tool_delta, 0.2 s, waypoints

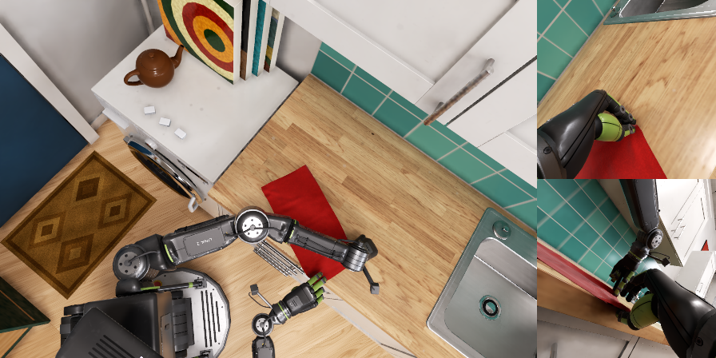R 276 1156 22, 71 53 46, 44 -85 30, 23, tips 15 27 124, 24 66 125, 6 64 125, -10 40 66, -21 39 60. L 411 1156 91, -11 99 -10, -88 -14 -46, 0, tips 15 -38 126, 24 -49 125, 8 -50 127, -10 -43 56, -22 -42 51. Camera 2083, 10 95 29, 99 -10 0

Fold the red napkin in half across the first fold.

R500499500499500500493t500504500i500496500m500495500r500500500l500500500 L500499501501501500500t501481493i498506498m498509496r500500500l501501500
